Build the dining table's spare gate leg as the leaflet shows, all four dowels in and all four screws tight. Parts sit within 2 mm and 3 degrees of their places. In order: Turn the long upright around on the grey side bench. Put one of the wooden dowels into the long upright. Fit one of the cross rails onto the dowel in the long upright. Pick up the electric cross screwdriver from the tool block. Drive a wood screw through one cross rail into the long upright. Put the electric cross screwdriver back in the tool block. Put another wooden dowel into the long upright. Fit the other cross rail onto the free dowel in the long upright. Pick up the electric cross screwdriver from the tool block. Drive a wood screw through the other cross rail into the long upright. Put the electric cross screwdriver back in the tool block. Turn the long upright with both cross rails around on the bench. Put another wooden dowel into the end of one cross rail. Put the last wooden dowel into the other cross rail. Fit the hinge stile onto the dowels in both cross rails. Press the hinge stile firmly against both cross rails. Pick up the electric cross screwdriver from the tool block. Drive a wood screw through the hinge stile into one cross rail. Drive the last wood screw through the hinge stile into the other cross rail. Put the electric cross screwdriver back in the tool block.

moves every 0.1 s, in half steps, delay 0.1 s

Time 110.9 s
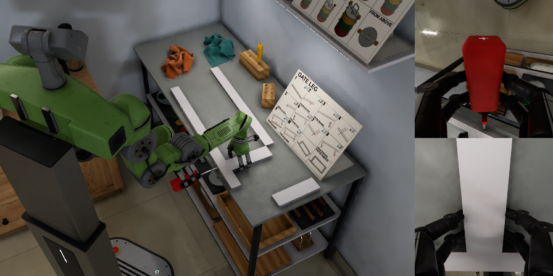C547 R530865555502600502543501410052t518467645i518535645m482534645r482466645e475784502 L474865530536591480457535583034t520524644i518474644m482476644r482526645e377800522

R475516485 L519486509
R474516484 L522486509
L522486509
L522484509
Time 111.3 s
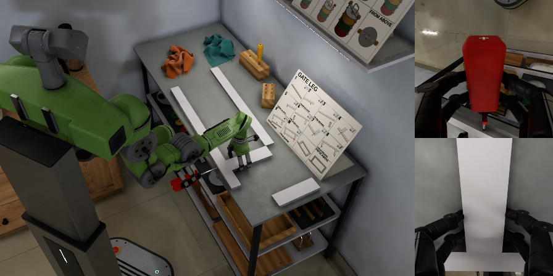C547 R530865555502600502544501410052t518467645i518535645m482534645r482466645e474784502 L474866530536591480457535583034t520524644i518474644m482476643r482526645e377800522

hold
L522484509
R472516485
hold
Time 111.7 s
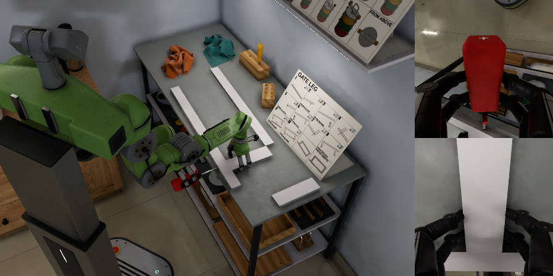C547 R530865555502600502543501410052t518467645i518535645m482534645r482466645e474784502 L474865530536591480457535583034t520524644i518474644m482476643r482526645e377800522

L521486511
hold
L521484511
hold
